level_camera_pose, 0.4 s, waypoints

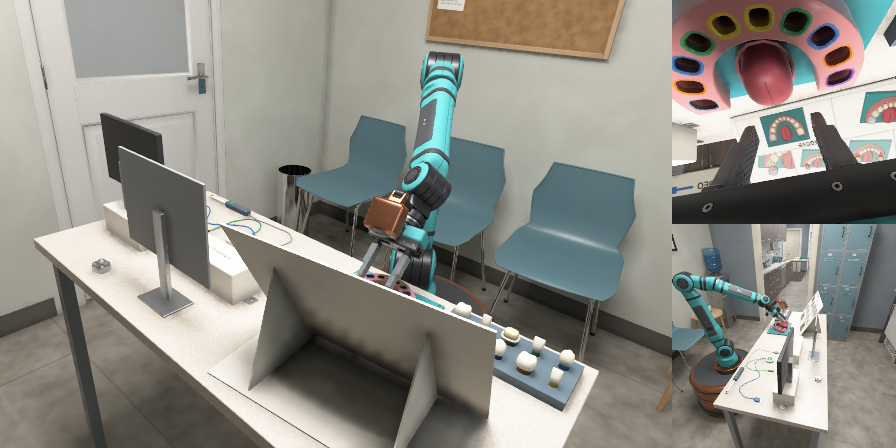R 115 482 801, -45 67 -59, 80 0 -61, 55. Base. Camera 569, 3 42 91, 100 -7 0
R529621450455567441580500439055 B500500500

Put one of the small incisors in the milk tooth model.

R540614447477567429595500469050
